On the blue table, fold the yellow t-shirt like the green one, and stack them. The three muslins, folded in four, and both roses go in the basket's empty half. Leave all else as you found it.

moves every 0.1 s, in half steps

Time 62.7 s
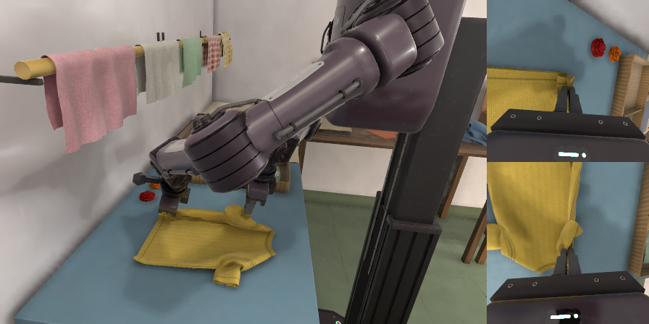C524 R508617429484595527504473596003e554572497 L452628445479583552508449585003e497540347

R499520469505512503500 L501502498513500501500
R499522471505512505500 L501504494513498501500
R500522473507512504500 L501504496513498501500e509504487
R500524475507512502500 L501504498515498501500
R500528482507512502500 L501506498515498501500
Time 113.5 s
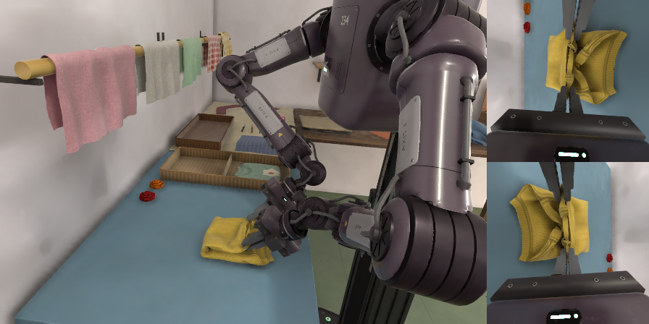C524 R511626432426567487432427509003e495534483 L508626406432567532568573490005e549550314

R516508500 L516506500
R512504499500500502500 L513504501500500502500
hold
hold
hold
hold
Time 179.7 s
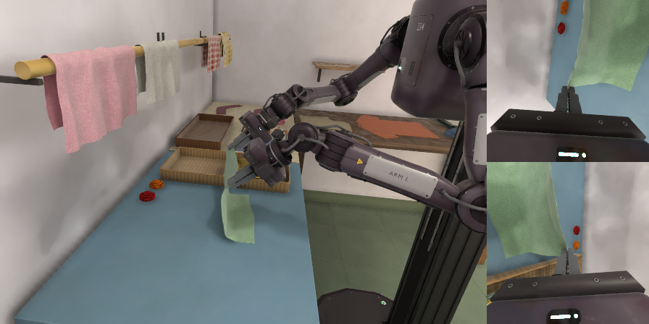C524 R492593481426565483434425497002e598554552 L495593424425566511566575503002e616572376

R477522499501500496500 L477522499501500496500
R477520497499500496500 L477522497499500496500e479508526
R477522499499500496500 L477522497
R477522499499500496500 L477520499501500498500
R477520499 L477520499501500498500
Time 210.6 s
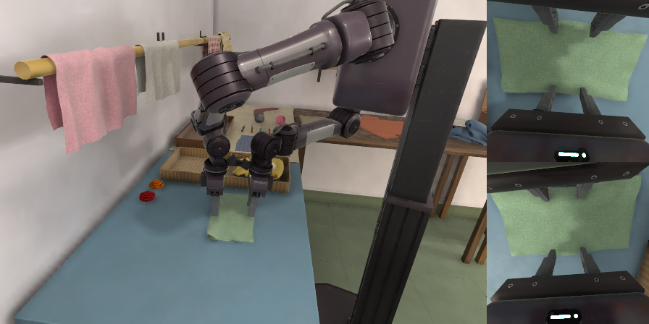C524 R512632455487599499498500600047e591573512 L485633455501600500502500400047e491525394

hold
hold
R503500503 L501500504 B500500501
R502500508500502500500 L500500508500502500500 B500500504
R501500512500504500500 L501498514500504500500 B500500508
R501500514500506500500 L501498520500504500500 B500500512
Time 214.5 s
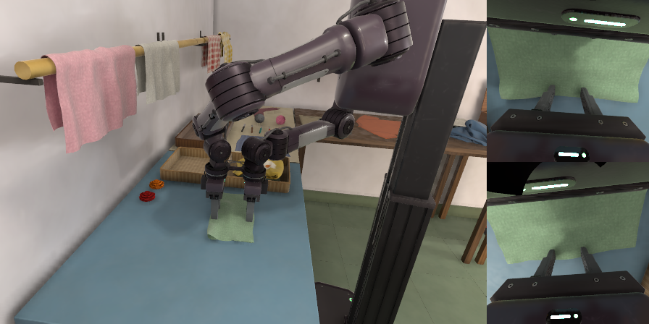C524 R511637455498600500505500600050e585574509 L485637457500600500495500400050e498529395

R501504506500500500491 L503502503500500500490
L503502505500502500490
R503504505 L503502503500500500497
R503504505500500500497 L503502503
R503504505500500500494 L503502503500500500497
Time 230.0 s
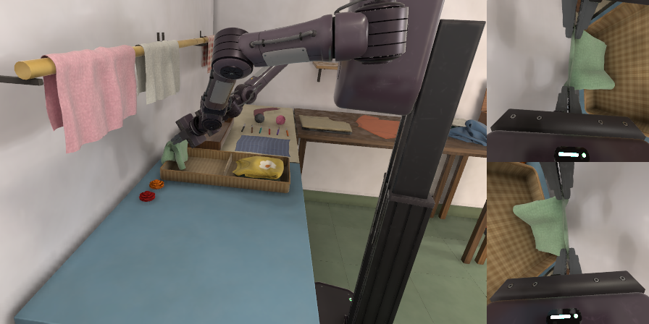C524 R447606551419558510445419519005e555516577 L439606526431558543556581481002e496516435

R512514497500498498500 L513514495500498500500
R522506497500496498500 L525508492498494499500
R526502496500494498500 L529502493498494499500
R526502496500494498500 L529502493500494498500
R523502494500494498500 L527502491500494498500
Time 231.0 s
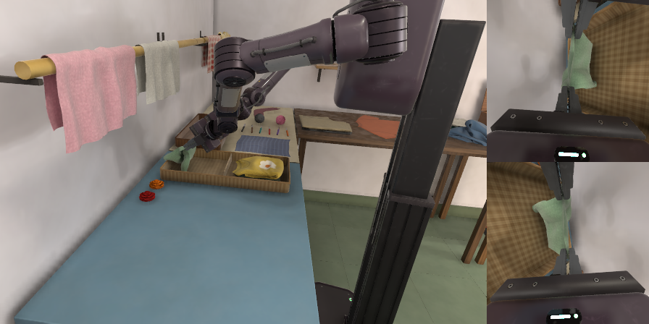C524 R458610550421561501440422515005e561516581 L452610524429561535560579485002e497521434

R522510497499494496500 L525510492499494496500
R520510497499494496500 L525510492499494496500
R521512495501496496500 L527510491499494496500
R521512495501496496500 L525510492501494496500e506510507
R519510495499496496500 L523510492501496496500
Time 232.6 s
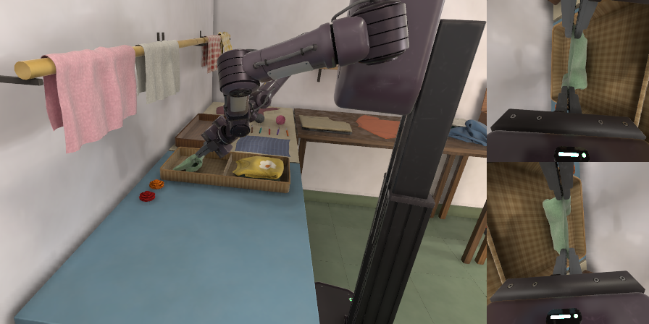C524 R467616548425566495433426511005e565517583 L463616522431567529567574489002e499526435

R517512496499498496500 L517512494499498496500
R520514497e506512501 L519514493
R520514497501500498500e513520501 L519514493501498496500
R517514496501500496500e506514499 L521516493
R517514496499498496500 L519516493500498498500
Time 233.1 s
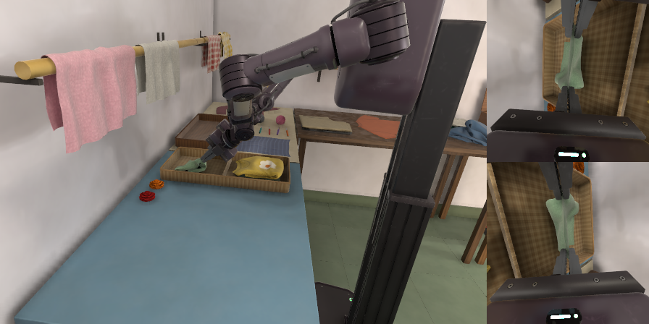C524 R471621547428569493431429511005e568519584 L468621521433569528569572490002e500529435

R517516496499498496500 L519516493499498496500
R517518496501498496500 L519516493
R517518496501500496500 L517516494499500496500
R517518496501500496500 L517518494499500494500
R516518496499498496500 L517518494501498494500
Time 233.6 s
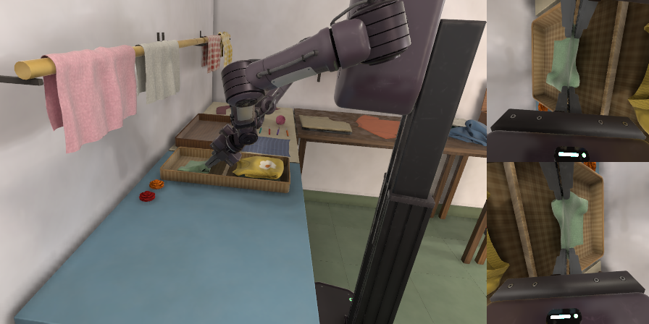C524 R476626547431572492428431510005e568521584 L472626520436572526572568490002e502532435

R516518496499498494500 L517516494501498496500
R514514499 L513514495499498496500
R512512497501500496500 L511512495
R510508498 L509508496500500498500
R506504499 L507504496500500498500
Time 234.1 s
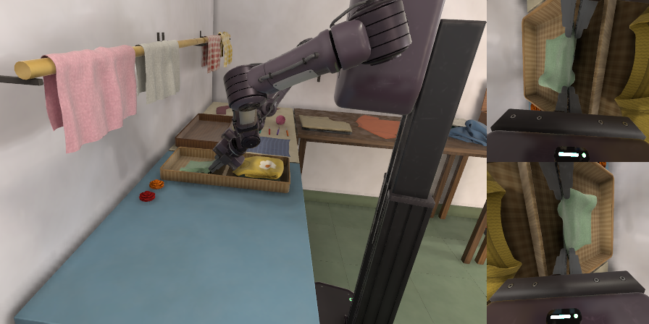C524 R479630546433574491425434510005e568522583 L475630520438574525574566490002e503535436

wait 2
R501498498
hold
L501498496500500500510
L501498496500500500505
R500496498500500500507 L500496498500500500510
R498494499 L498494499
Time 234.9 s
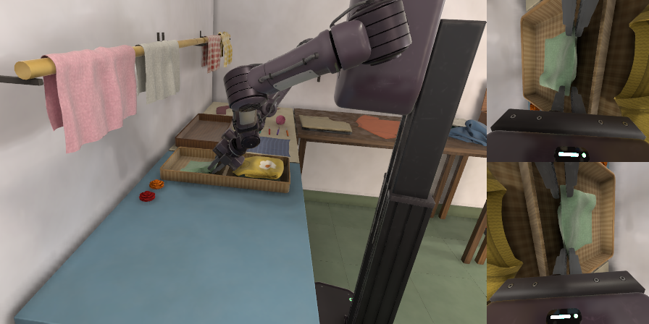C524 R479630547434574491425434510005e568523583 L475630520438574525575566490012e503535436

R495492497500498500514 L498492500502500500507
R497492497 L498492499
R497492497500500500513 L498492499500500500506
R501488498 L501490498
R507484496 L507486496
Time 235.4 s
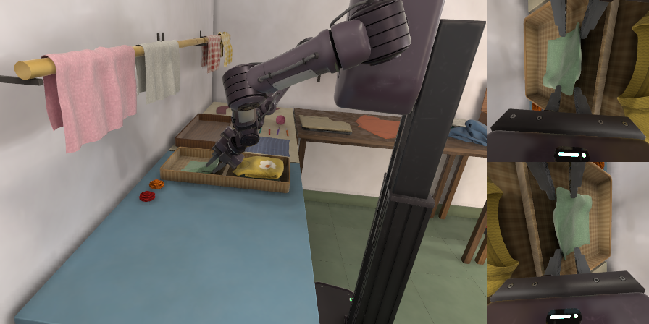C524 R478628546434574491425434510025e568522583 L475628520438574525575566490025e503534435

R516480496 L515480494e494490499
R523476494500500500504 L523474494500500500504
R526474496500500502500e513480511 L525472492500500502500
R524472498501500504503e515482511 L522472489500500502503
R520470499501500504500 L517472486501500504500
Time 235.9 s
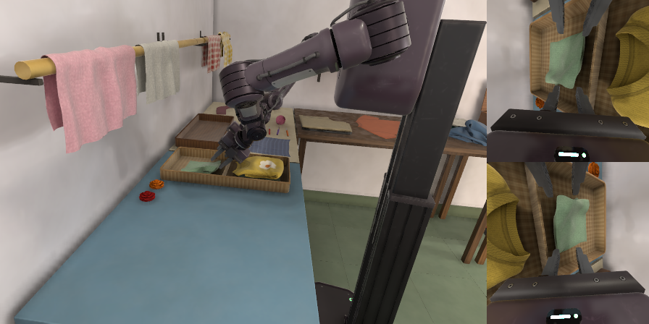C524 R484621546433573491426433510032e573517587 L480621518437574526574566490032e501533433

R518470500501500504500 L514472482501500506500
R517470502501500506500 L516470482501500506500
R517472502501500506504 L516470482501498506504
R517472502501500506500 L516472480501500506500
R515472501501500506500 L511474479499500506500
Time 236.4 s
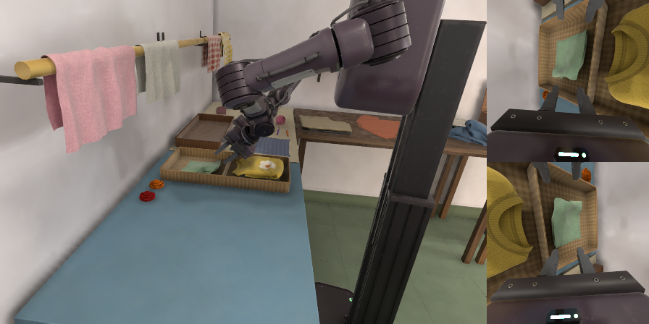C524 R488614547429570492430429509036e581514590 L484613513433570526570570491036e499532427

R509476496501500506500 L506478474499500506500
R506482490499500506503 L502482467501500506503
R503484489499500506500 L499484463501500506500
R503484489501500506500 L499486463501500506500
R502484491501500506500 L500484465501500506500
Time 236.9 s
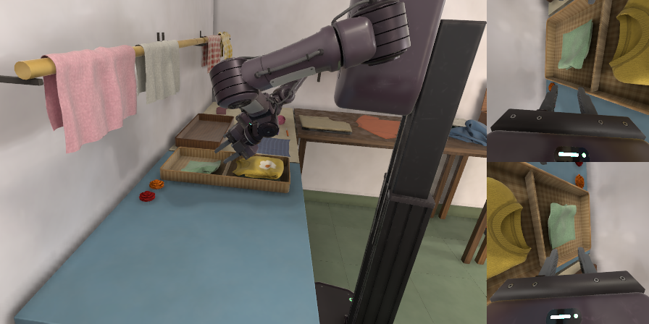C524 R489609545425566492434426509039e585513591 L484609505430566527566574491039e497530420

R504484491501500506503 L500484467499500506503
R504484491501500506500 L500484465499498506500
R504484491501500506500 L500484465501498506500
R503484489499500506500 L500484465501500506500
R503484489499500506503 L498484466501500506503
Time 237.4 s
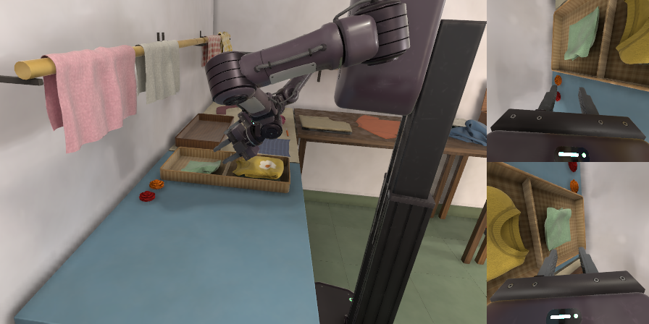C524 R490605543422562492438422508045e586513591 L484604496426562527562578492045e495526414

R502486491501500506500 L499486469501500504500
R502488493 L500488473501500504500
R502490493500500502500 L502492481499500504500
R501492496501500504500 L501494487
hold
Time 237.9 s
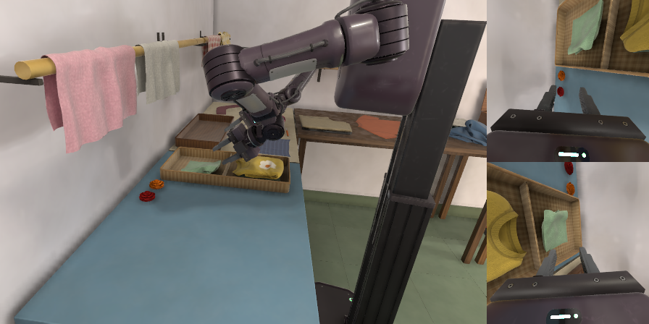C524 R490603542420559493440420508045e587513592 L484602491424560527560580492045e494523410

L501498496
hold
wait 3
R501498494
hold
R501498496
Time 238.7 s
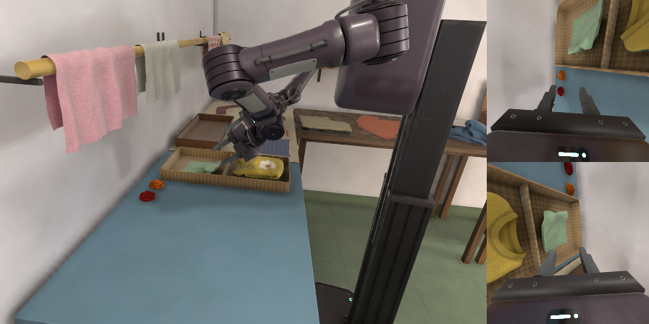C524 R490603542420559493441420508045e587514591 L484602490424560527560580492045e494523410

hold
hold
B498503504
R501498498 B493513517
B486527534
L501496487502500501500 B480536546
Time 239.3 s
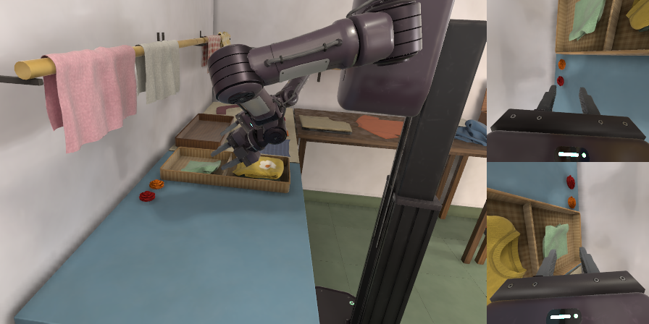C524 R486603526420559487440420504045e581514584 L484602475423560521560580496045e497523398

B478538548
B482532539
B490519523
hold
hold
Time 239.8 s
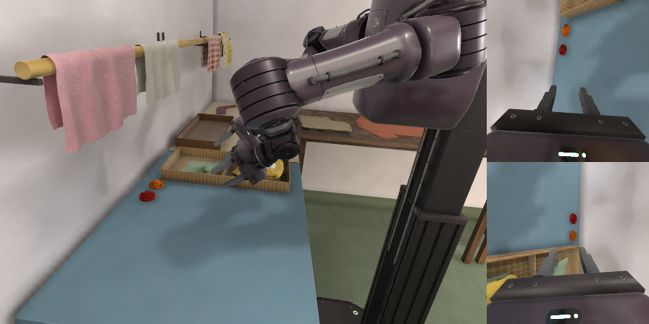C524 R484602500422559480440420497045e571513566 L486602448421559515560580503045e509523372

L497502513
hold
hold
hold
hold
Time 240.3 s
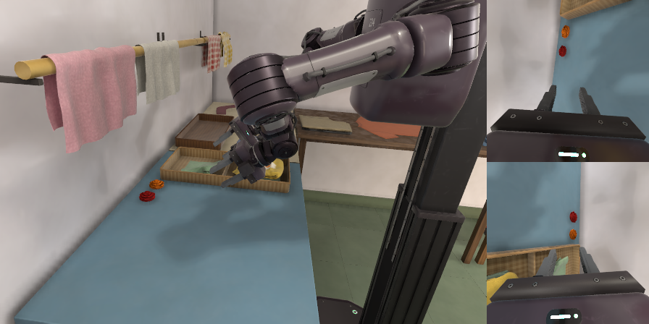C524 R483602500422559480440420497045e571514567 L485602449421559514560580503045e509523372

hold
hold
hold
Le500496492
Le504502481
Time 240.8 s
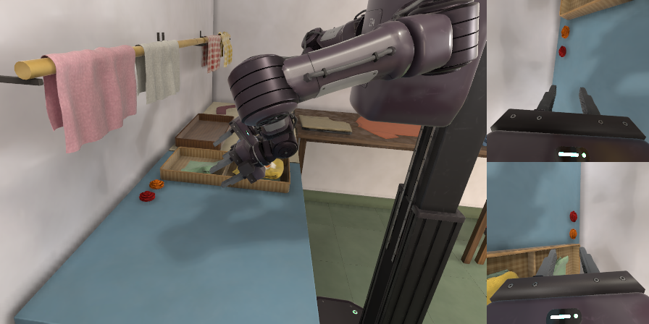C524 R483602501422559480440420498045e571513567 L485602449421559514560580502045e509523372

Le506506476
Le508506475
Le507504478
Le506504482
Le506506484
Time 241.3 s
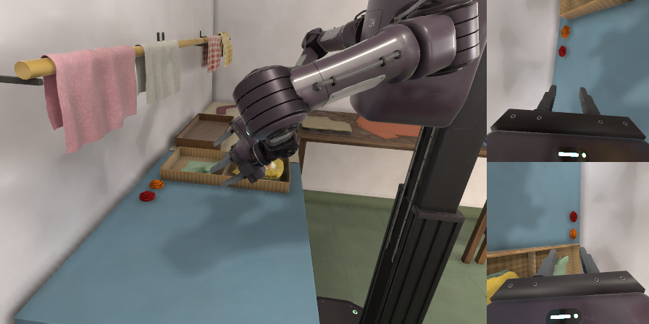C524 R483602501422559480440420497045e571514567 L486602449421559514560580502045e511527366

Le507506486
Le507508488
Le508510490
Le508514492
Le511516493
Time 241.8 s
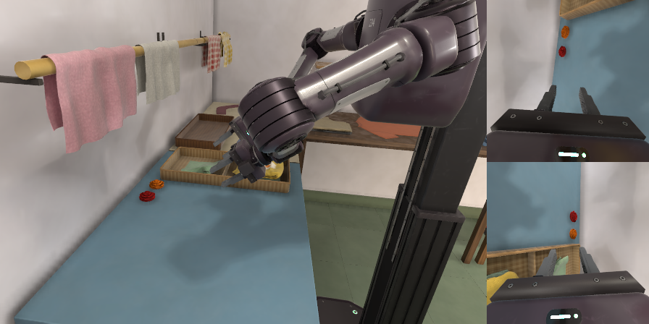C524 R483602501422559480440420497045e571514567 L486602449421559514560580502045e514530363

Le511518495
Le512520497
Le514526497
Le518530498
Le520532497
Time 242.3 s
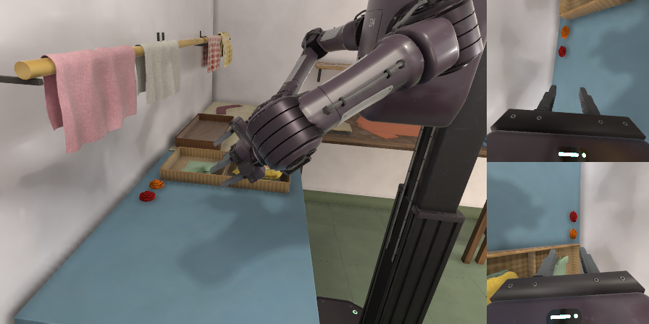C524 R483602501422559480440420498045e571514567 L486602449421560514560580502045e517537363

Le524534496
Le528540497
Le534544496
Le540546494
Le546548495
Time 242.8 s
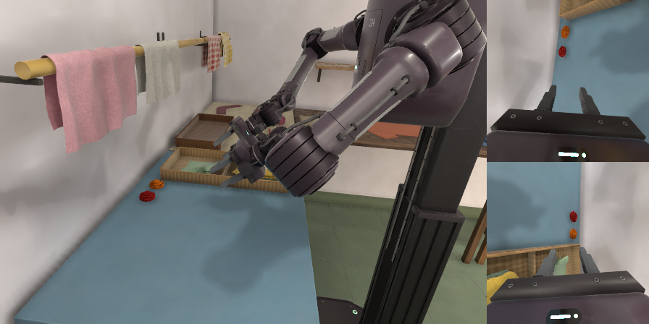C524 R483602501422559480440420498045e571514567 L485602449421559514560580502045e525548363

Le554550495
R502498500501502504500 L500496500499500504500e546540493
R499492496500504510500 L495492495500502510500
R494484493500506516500e496526493 L487484491500506518500
R492478492502510524500e493536489 L480476486500508525500
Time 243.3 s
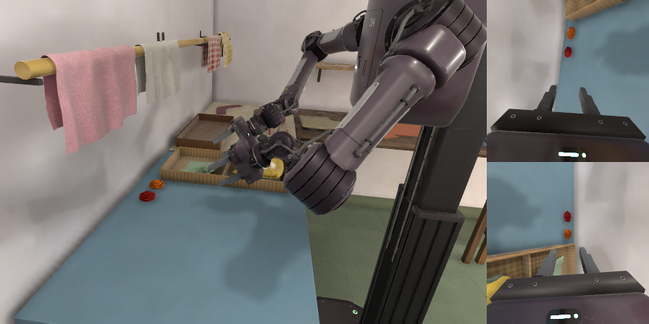C524 R482600499416552483448415499045e570516566 L483600448416551517552585501045e533555362

R493474489503512530500 L478472485501508529500
R493472489504512532500 L475472483502508533500
R493472489501512531500 L477472483502508533500e512496472
R493470489501514531500 L478470485501510531500e521502468
R493470489504514532500 L477470483501510531500e521502468
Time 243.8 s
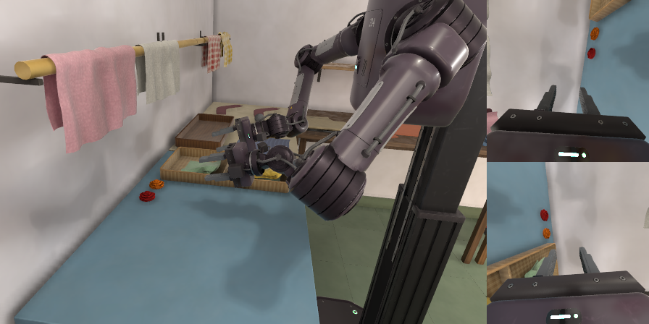C524 R480592496404526495474403502045e564528560 L476591443406525525525597499045e535553356

R493470489504514532500e481564455 L477470483501510531500e520500472
R491468490502512533500e494566456 L478470487502506533500e520502481
R490468492502510533500e500560459 L481466488504502532500e519510493
R486464493502508534500e501554461 L482460492506498532500e519516502
R484462492504506534500e509552461 L482458494508496531500e519520510
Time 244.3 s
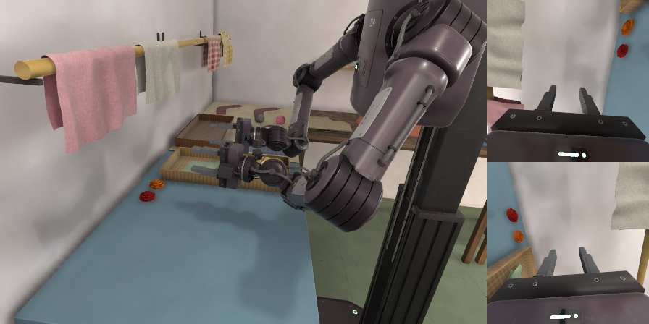C524 R476582493400495504505400500045e563544549 L469582439404496528496600501045e540556353

R484462492504506534500e519554460 L482456492508496533500e518520514
R484462492504506532500e523554457 L482456492506494534500e516520517
R486464491504504532500e520550456 L484456492506494532500e515520521
R486464491504504534500e515546451 L484458492508494531500e514518523
R486462491502506534500e509544444 L484458494508496533500e513518528
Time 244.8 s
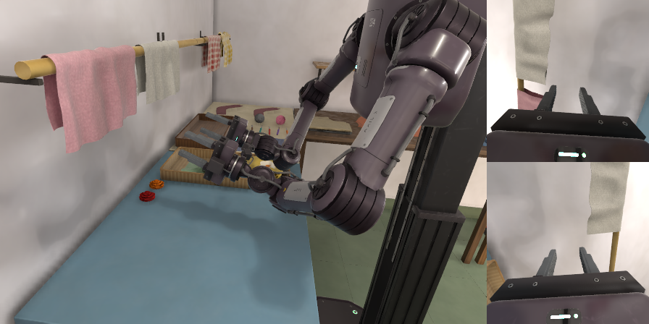C524 R471572490407464508536407496045e568557538 L464570436409465522465594507045e544561359

R486462491502506533500e504540441 L484458494508496533500e511518530
R486464493504504532500e502534440 L486458491508494531500e508518533
R488464493504504532500e498532433 L486458491506494532500e507516537
R490466492503504530500e493526430 L488460493506496532500e506514540
R490470492502504526500e490520432 L490466494506496525500e506512540
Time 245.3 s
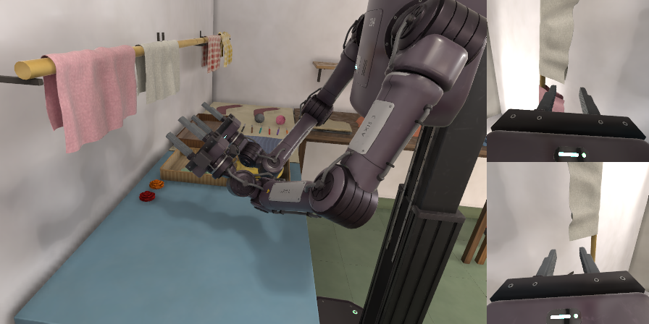C524 R466562488422438511561421491045e569566522 L459559433423438515439579511045e547566369

R492476494503504522500e490516441 L493474496505496519500e504512534
R497484497501502514500e491510455 L495482497504498516500e504508526
R500492500500502508500e493504471 L500488500502498510500e502504516
R502496501 L502494501e501502506
hold
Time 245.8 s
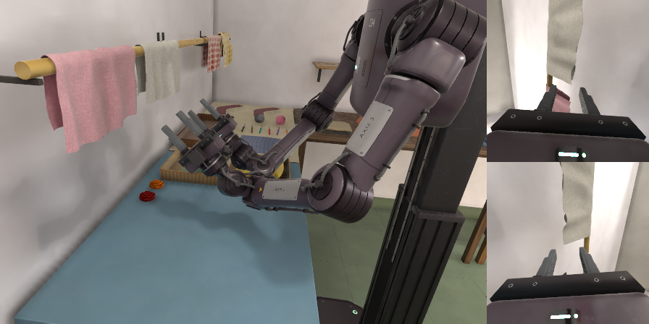C524 R465559487429431512568428489045e568569512 L458555433429431512432572511045e548568375

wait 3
R503500503 L503500503
R503500505 L501500504
hold
R503500503
hold
hold
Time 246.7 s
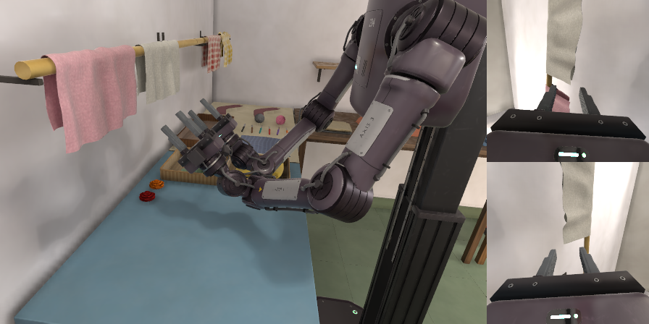C524 R465559487429431512568428489045e568569513 L458556433429431511432572511045e548568375

R497498503500500502500 L499496502500500502500
R490494502501500504497e493500481 L495492503501500504497e502502508
R484490502501500504500e494502475 L488488503499500504500e502502510
R480488503499500504500e491500469 L484488502499500504500e497500513
R478486503499500506500e486498466 L484486502501500506500e494498516
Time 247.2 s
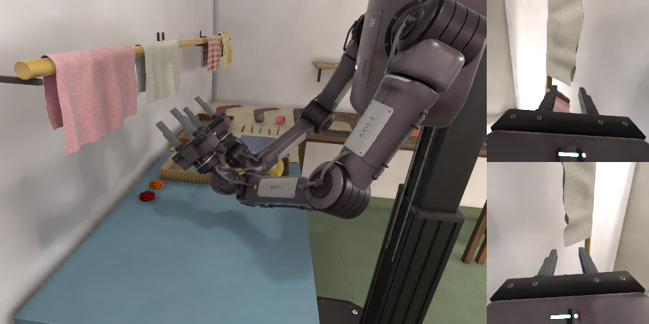C524 R461557487431428512571431489042e567569508 L454553433431428511429570511042e547568378

R476486504501500506500e486498468 L483486504501500506500e494500518
R478486503501500504500e487498472 L483484504e493498514
R480484503501500504500e489496478 L484480502501500504500e494498510
R484480504e493498487 L484478504e498498507
R485478506500500500497e495498497 L484478504498500500497e500500502
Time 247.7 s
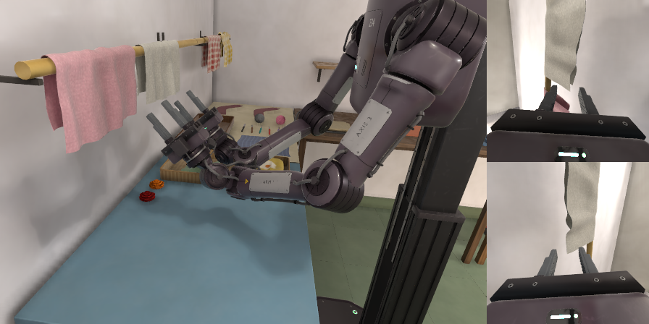C524 R454552488434426511573433488042e564569503 L449548433434426511427567512042e546568382

R485478506500500500497e492496502 L487476505498500500497
R487478505e488494503 L487476505
R491478504500500500497 L491478504
R495480503500500500497 L496480501
R500484502 L499484502
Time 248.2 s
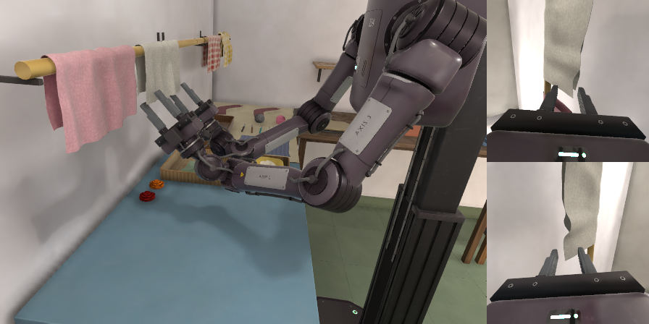C524 R451547488434426511573433488039e563568505 L446542434434426511427567512039e544567380

R502488501 L501488504
hold
L502498501
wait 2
R503498503500500500461 L502498501500500500461
R503496503 L502496501
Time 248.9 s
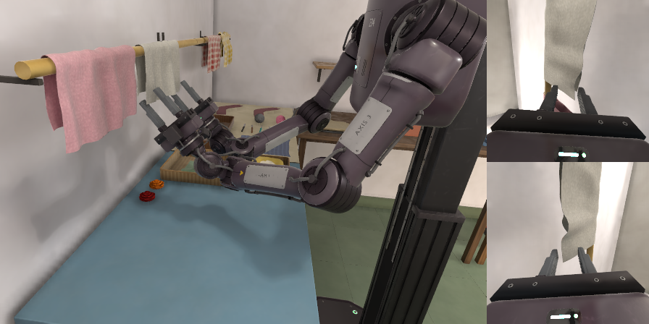C524 R451546488434426511573433488039e563568506 L445541434434426511427567512039e544567379

hold
hold
R502500501
hold
hold
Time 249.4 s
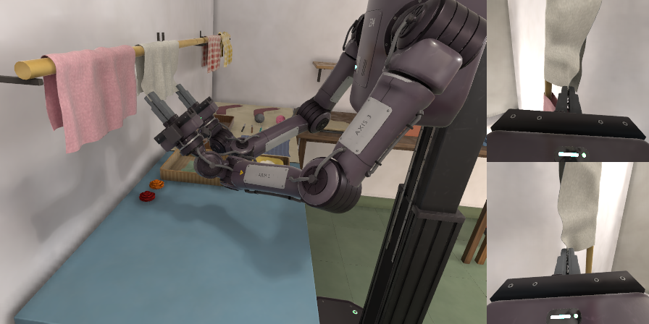C524 R451546488434426511573433488002e563568506 L445541434434426511427567512002e544567379

hold
hold
hold
hold
hold
hold
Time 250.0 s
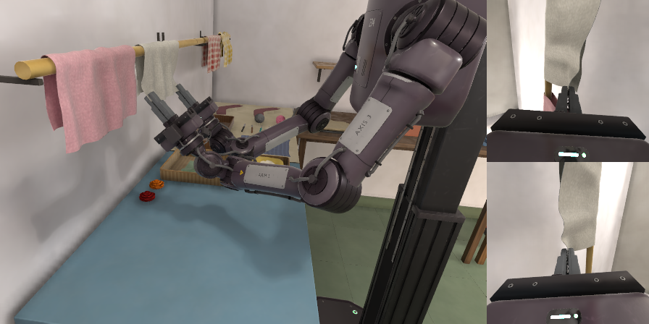C524 R451546488434426511573433488002e563568506 L445541434434426511427567512002e544567379

hold
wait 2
R509502502499498496500 L508502500499500496500
R513506503498498490500 L514506499498502490500
R521510501498498484500 L520510497496502483500
R525510500499498478500 L524512498493502479500
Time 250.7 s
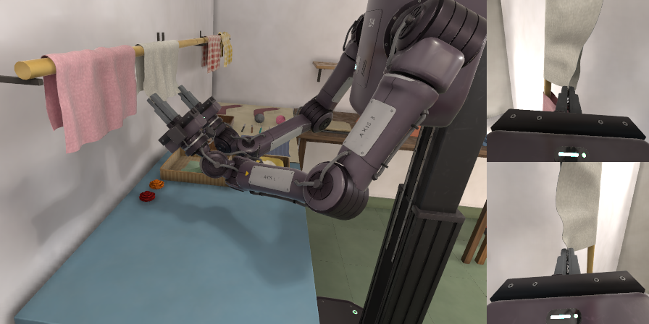C524 R453547488428431511568428489002e567569512 L447543433428431513432573511002e546567373

R526512498498496476500 L524512498492502477500
R527512500498496476500 L524514498494504477500
R523512501498498476500 L522514497494502477500
R522508499498496476500 L522514497494500477500
R523506501496496476500 L520514497496500476500
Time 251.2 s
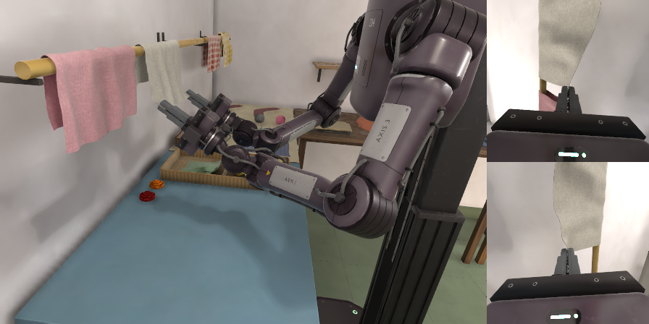C524 R459550488414450509549413492002e578568525 L453546432415450517450586508002e552566360

R523506501496496476500 L520514499496500476500
R525508500496496476500 L520512499496500476500
R525506500498498476500 L520512497496500476500
R524506498498498476500 L522514497496500476500
R522506499496496476500 L522514497496500476500
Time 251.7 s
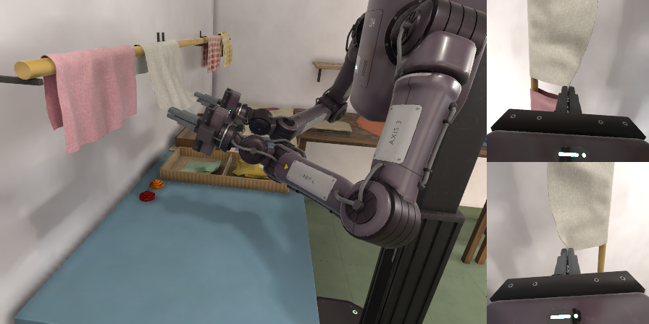C524 R465552487404472508528404496002e585565534 L458550431406471519472596505002e557564353

R523508501496496476500 L522514497494500477500
R525508502496498476500 L520514499494500475500
R523508501496498476500 L520512499496500474500
R518508500496496476500e504488517 L520510497496502476500
R519510502496496476500e502488518 L518510498498502476500
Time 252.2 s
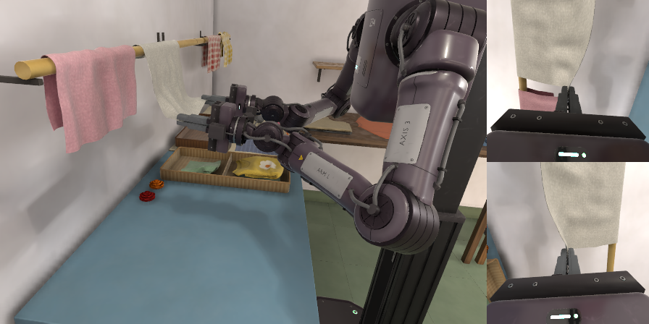C524 R471554486400494505506400500002e590562540 L463554430402495520495600501002e560563348

R519510502496496476500 L518510498498502476500
R517512502496496476500 L520510497496502476500
R517510502496498476500 L520510497496502476500
R516510500496498474500 L518510498498502476500
R518510500496496474500 L518508498498500476500
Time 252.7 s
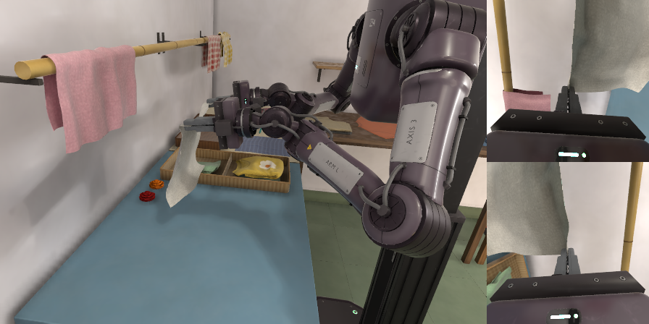C524 R475557486402518502482402503002e592559544 L468557428404518522518598499002e561561344

R519510502496496476500 L520508499496502476500
R519510502496496476500 L520508499498502476500
R519508502496496476500 L520510497498502476500
R518508500496496476500 L520510499498502476500
R516508498497496478500 L519508502497502478500
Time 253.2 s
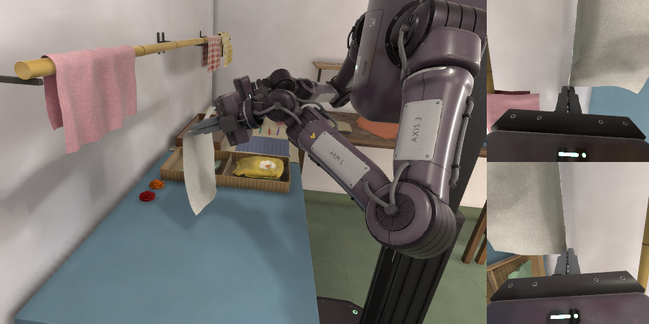C524 R479560486408540497460408505002e593555549 L473560427411540523540592496002e561559342

R515508503498498482500 L516506500498502482500
R513506503497498486500 L515504501499500488500
R509504504498498490500 L513502501498500492500
R505502505 L507500504
L505502505500500498500
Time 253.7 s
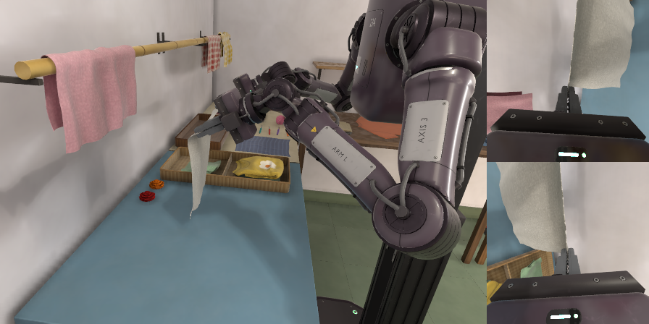C524 R482561486413550495450413505002e597558545 L475561426416549523549587494002e563559341

hold
hold
hold
hold
hold
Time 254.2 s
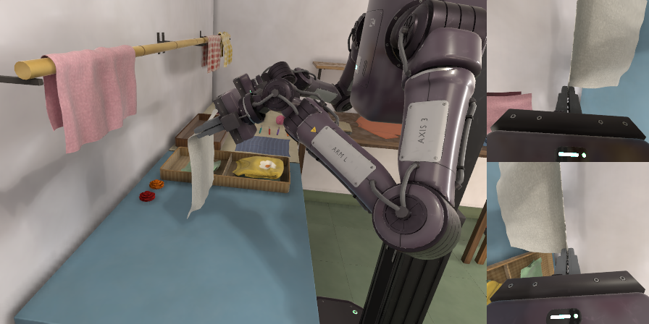C524 R482561486413549495450413505002e597558545 L475561426416550523550587494002e563559341

hold
hold
hold
hold
hold
